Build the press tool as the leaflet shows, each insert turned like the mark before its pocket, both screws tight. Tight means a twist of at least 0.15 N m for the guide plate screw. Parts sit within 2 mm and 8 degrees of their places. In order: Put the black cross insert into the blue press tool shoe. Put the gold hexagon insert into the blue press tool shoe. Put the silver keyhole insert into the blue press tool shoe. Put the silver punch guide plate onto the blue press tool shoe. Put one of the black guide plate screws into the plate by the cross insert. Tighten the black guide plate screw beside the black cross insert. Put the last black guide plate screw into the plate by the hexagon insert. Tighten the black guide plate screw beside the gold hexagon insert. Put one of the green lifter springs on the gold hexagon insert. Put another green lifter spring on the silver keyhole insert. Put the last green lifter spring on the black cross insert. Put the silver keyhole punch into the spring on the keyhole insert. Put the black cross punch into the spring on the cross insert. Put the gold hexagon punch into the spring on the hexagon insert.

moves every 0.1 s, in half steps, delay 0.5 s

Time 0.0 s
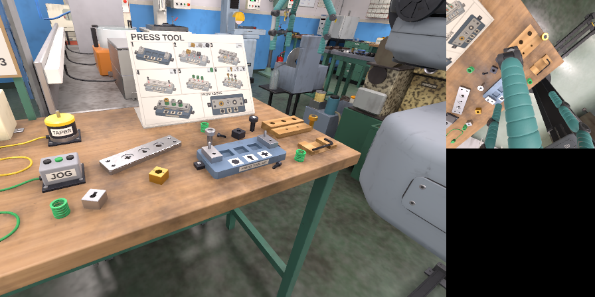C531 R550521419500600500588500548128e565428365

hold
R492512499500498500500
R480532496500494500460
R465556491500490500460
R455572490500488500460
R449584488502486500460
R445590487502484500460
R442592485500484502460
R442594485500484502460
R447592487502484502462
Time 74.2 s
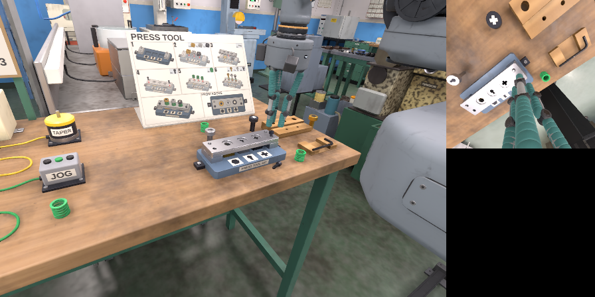C531 R539561391500600500583500556021e551433370

R500514500500494500500
R500508500
R500504500500498500500
hold
hold
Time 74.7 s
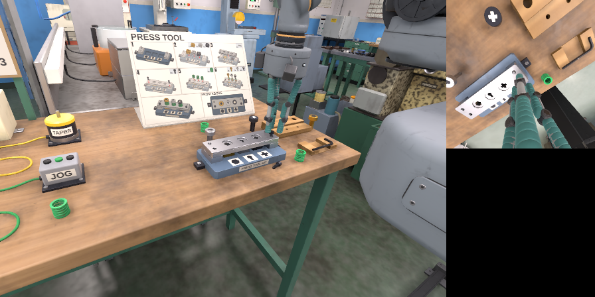C531 R539567391500600500581500558021e548438375

R500498500500500500479
hold
R500500500
hold
hold
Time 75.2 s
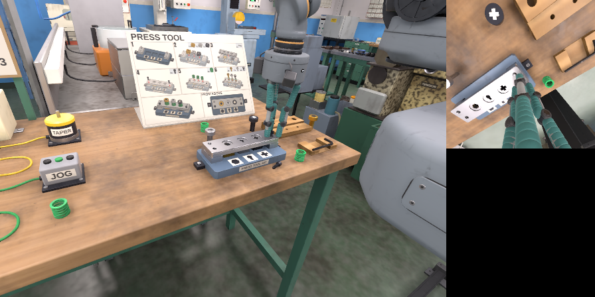C531 R539569391500600500580500560021e548438376

hold
hold
hold
R500500500500550500500
R500502500500600500500
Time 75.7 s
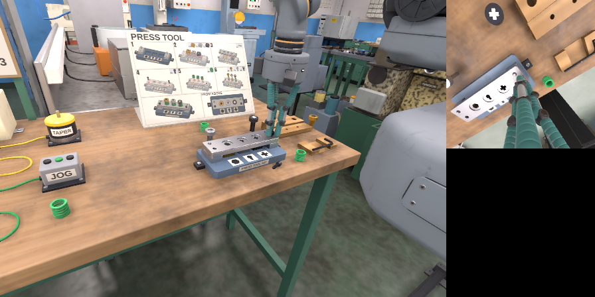C531 R539568391500600500580500560012e548438376

R500502500500616502500
R500502500500616502500
R500502500500620500500
R500502500500620500500
R500502500500618500500
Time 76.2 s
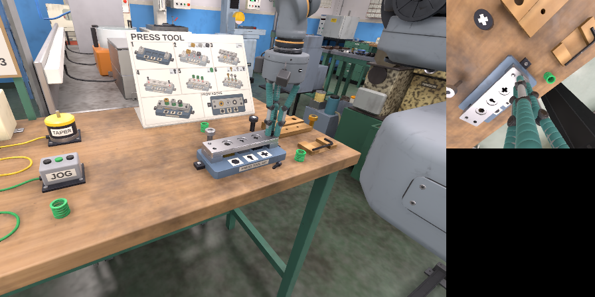C531 R539568391500600500593500538012e547438376

R500502500500618500500
R500502500500618500500
R500502500500618500500
R500502500500618500500
R500502500500620502500
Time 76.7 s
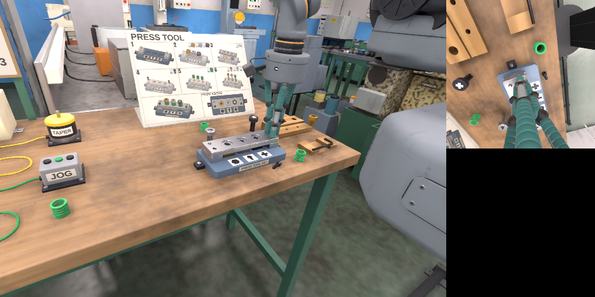C531 R539569391500600500567500425012e546439374

R500502500500618502500
R500502500498610500500
R500502500498568498500
R500502500500524500500
hold
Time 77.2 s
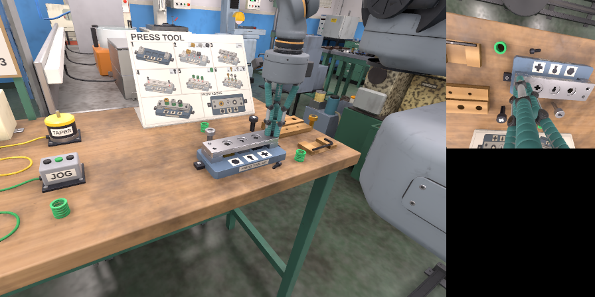C531 R539569391500600500462500408012e545440371

hold
R500502500500498500510
R500502500500498500507
hold
hold
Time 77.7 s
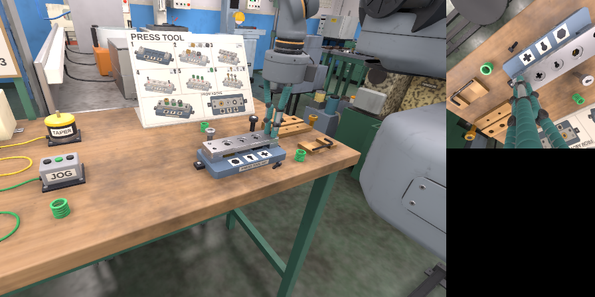C531 R539569391499600500420500440012e544440370

R500498500500492500500
R500498500500450500500
R500500500500406498500
R500500502500386500500
R500500500500382500500
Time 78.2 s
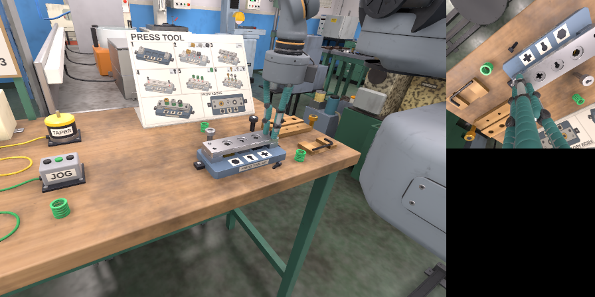C531 R539569391499600500420500440019e544440370

R502500500500382500500
R500500500500382500500
R500500500500382500500
R496500498500380502500
R492502497500380502500
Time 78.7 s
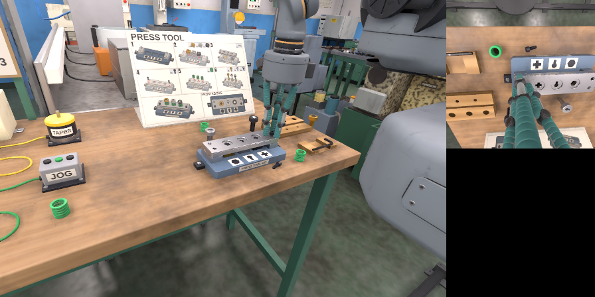C531 R539569391500600500489500401019e545439372

R496502498498388500481
R502500502498430500500
R502500502
R500500500500496500500
R500500500500500500500
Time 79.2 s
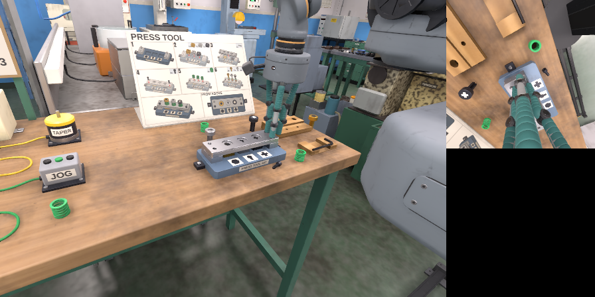C531 R539569391500600501584501446019e546439374

hold
hold
hold
R500500500500550500500
R500500500500600500500
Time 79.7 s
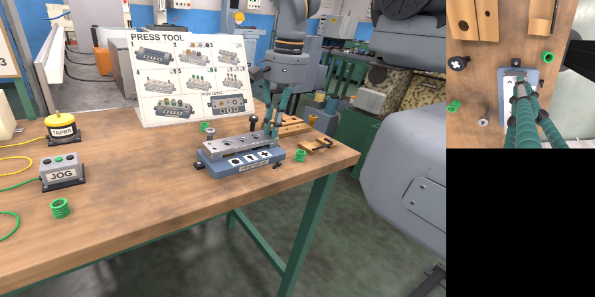C531 R539569391500600500597500475012e546439375

R500500500500618500500
R500500500500618500500
R500500500500616500500
R500500500500618500500
R500500500500618500500
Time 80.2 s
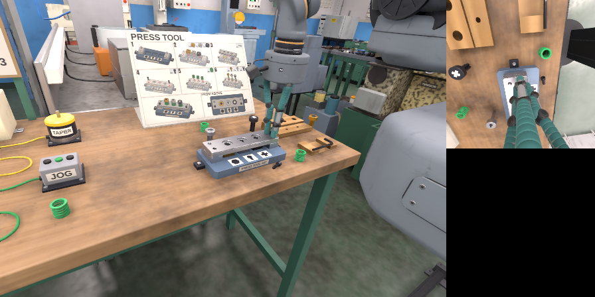C531 R539569391500600500587500451012e546439374

R500500500500618500500
R500500500500618500500
R500500500500610500500
R500500500500570500500
R500500500500524500500
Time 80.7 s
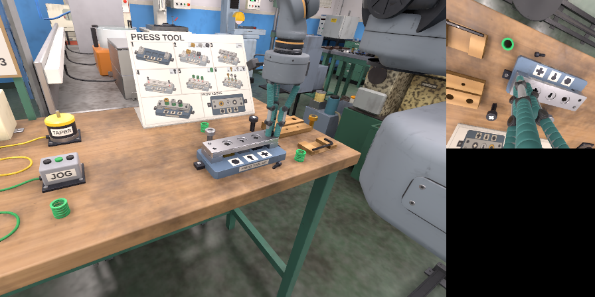C531 R539569391500600500495500400012e545439372

hold
hold
R500500500500500500510
R500500500500500500507
hold
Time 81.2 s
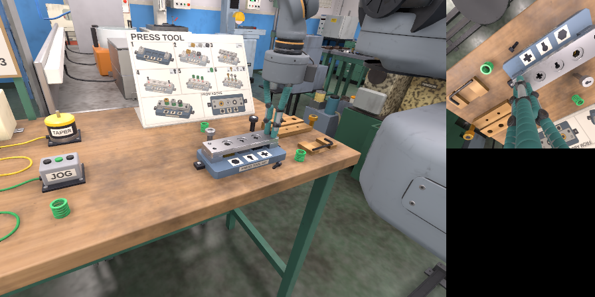C531 R539569391500600500420500439012e544440369

hold
R500500500500472500500
R500500500500426500500
R500500500500394500500
R502500500500382500500
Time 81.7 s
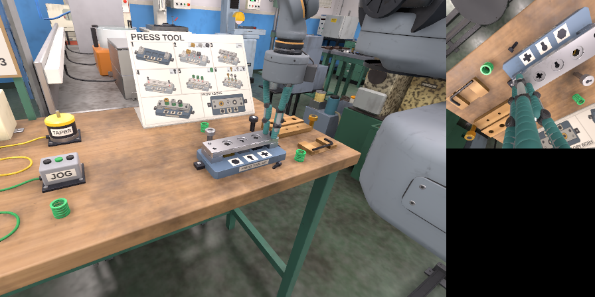C531 R539569391500600500420500440019e544440369

R500500500500382500500
R500500500500382500500
R500500502500382500500
R500500500500384500500
R494500497500380502500
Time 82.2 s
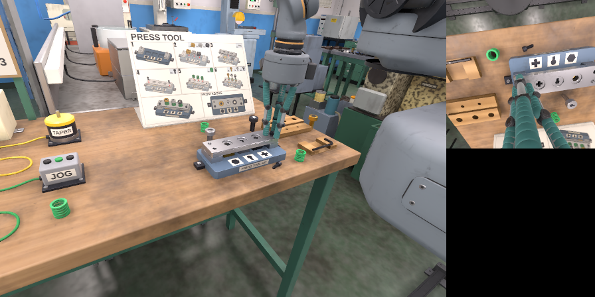C531 R539569391500600500467500405019e544440371

R494500499500380500500
R500500500500408500481
R502500502498456500500
hold
R500500500
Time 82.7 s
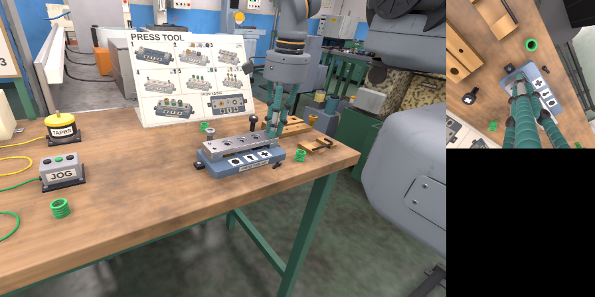C531 R539569391500600500570500429019e545439373

hold
hold
hold
hold
R500500500500550500500
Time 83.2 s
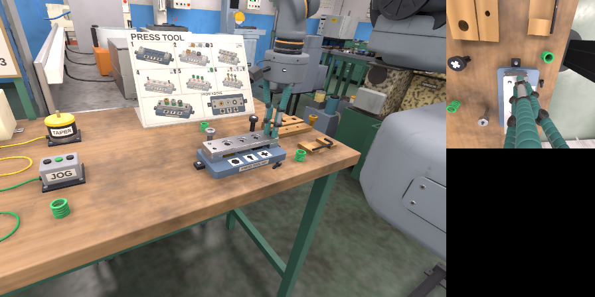C531 R539569391500600500597500475012e546439374

R500500500500600500500
R500500500500618500500
R500500500500618500500
R500500500500618500500
R500500500500618500500e498500496
R500500500500616500500
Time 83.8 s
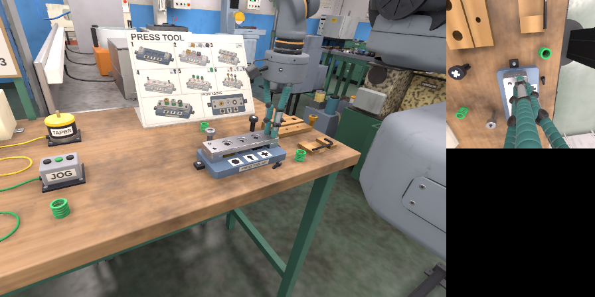C531 R539569391500600500587500451012e546439374

R500500500500618500500
R500500500500618500500
R500500500500610500500
R500500500500570500500
hold
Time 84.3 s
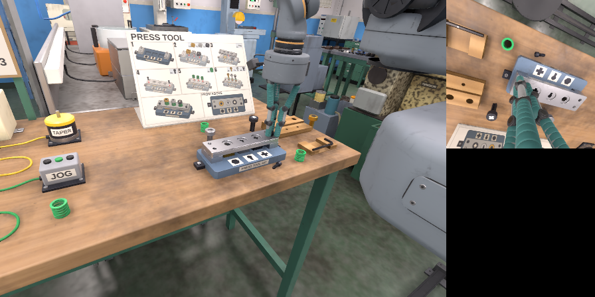C531 R539569391500600500483500401012e545439372

hold
hold
R500500500500500500510
R500500500500500500507
hold
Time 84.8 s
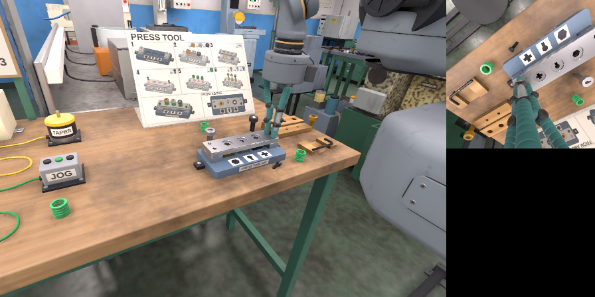C531 R539569391500600500420500439012e544440370

hold
R500500500500474500500
R500500500500426500500
R500500500500392500500
R500500500500382500500
R500500500500382500500
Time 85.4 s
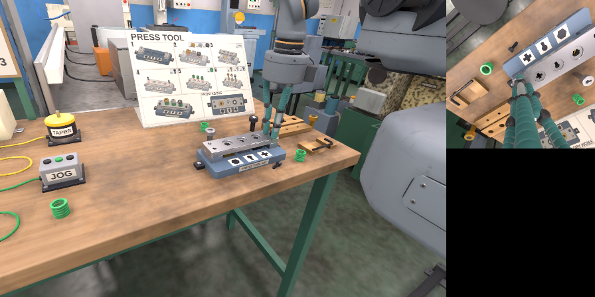C531 R539569391500600500421500439019e544440370

R500500500500382500500
R500500500500382500500
R498500500500382500500
R494500499500382500500
R494502499500382500500
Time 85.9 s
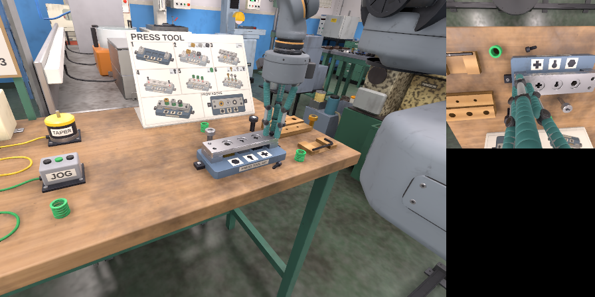C531 R539569391500600500489500401019e545439372

R500502498500408500481
R502500500500456502500
hold
hold
R500500500
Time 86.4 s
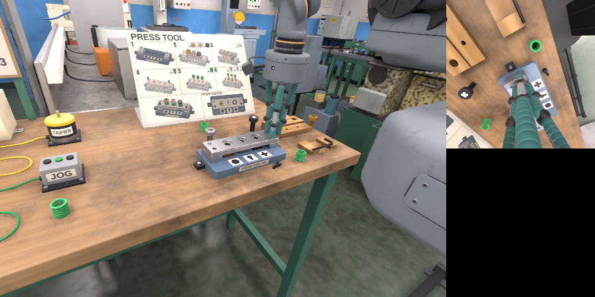C531 R539568392500600500578500437019e545439374

hold
hold
hold
R500500500500550500500
R500500500500600500500
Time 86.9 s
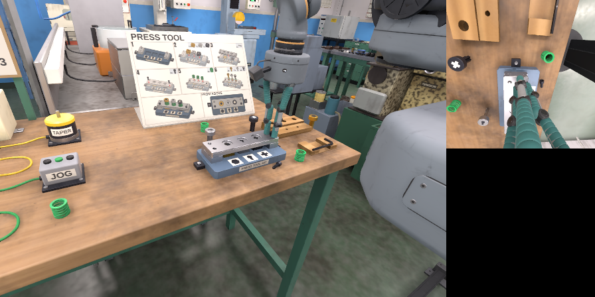C531 R539569391500600500597500475012e546439375

R500500500500618500500
R500500500500618500500
R500500500500618500500
R500500500500616500500
R500500500500618500500
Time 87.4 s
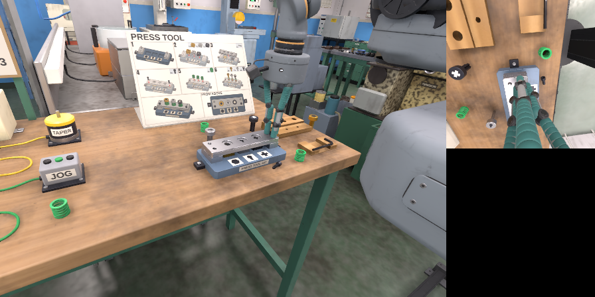C531 R539569391500600500587500451012e546439375

R500500500500618500500
R500500500500618500500
R500500500500608500500
R500500500500568500500
hold
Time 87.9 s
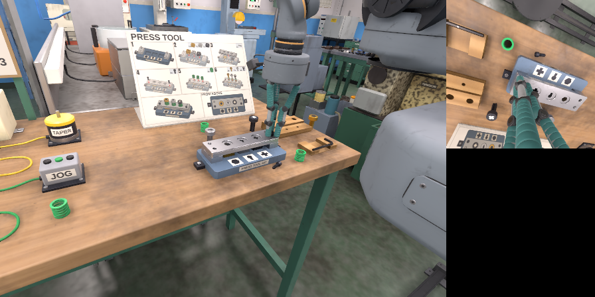C531 R539569391500600500483500401012e545440372

R500500500500504500500
hold
hold
R500500500500500500510
R500500500500500500507
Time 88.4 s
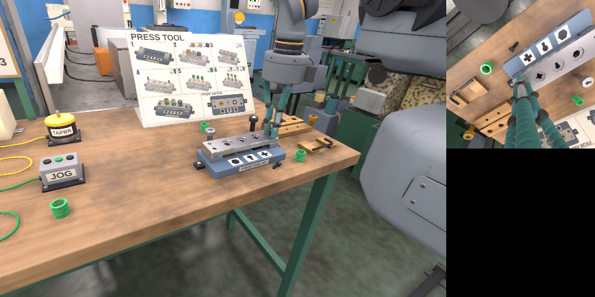C531 R539569391500600500421500439012e544441369

hold
hold
R500500500500490500500
R500500500500450500500
R500498500500406500500
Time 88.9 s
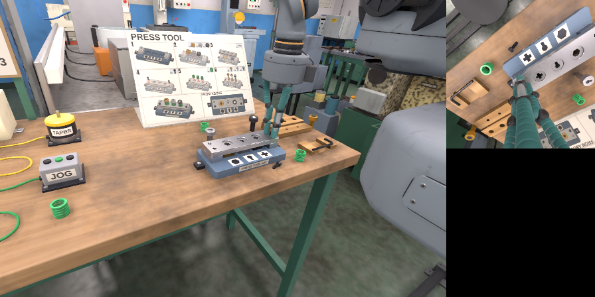C531 R539569391500600500420500440019e544441369

R500500500500386500500
R500500500500382500500
R500500500500384500500
R500500500500384500500
R500500500500382500500
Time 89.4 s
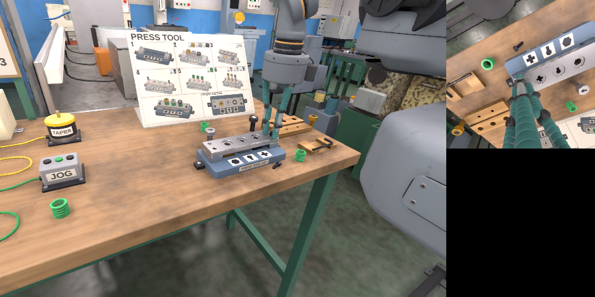C531 R539569391500600500439500421019e544440370

R496500498498380500500
R494500499500380500500
R498502498500390500481
R502500500500430500500
hold
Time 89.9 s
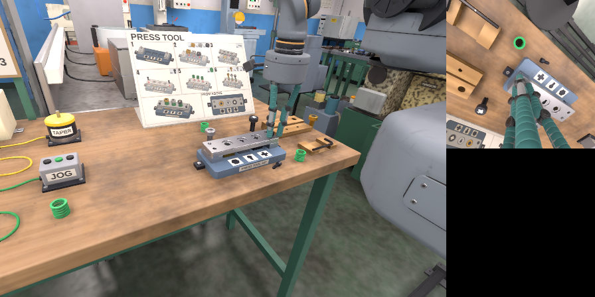C531 R540569392500600500552500415019e545439373

hold
R500500500
hold
hold
hold
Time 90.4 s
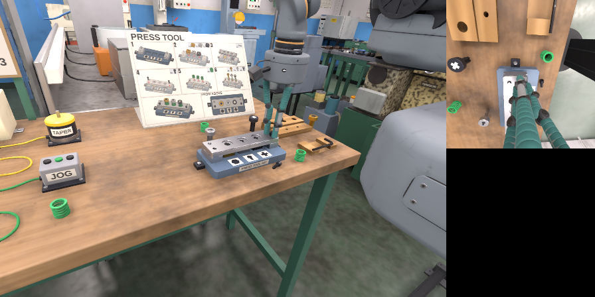C531 R539569391500600500597500475013e546439374

R500500500500550500500
R500500500500598500500
R500500500500618500500
R500500500500616500500
R500500500500618500500
R500500500500618500500
